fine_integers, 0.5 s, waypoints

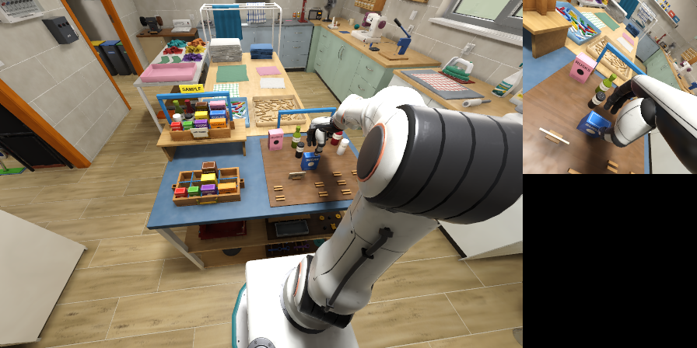R 605 -167 149, 1 -1 -100, 100 0 1, 43, tips 21 34 177, 33 99 178, 9 99 178, -14 57 93, -30 56 84. Base. Camera 18 147 686, 64 -7 -76, -11 -99 0
60463,-16739,14913,22078,22109,7,4316,2094,3441,17702,3348,9893,17844,891,9881,17809,-1401,5708,9341,-3036,5560,8429,0,0,0

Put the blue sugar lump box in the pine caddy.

60554,-16668,10310,22189,22209,183,4339,2085,3412,17707,3348,9914,17849,890,9901,17816,-1405,5709,9353,-3005,5563,8435,-11,9,0
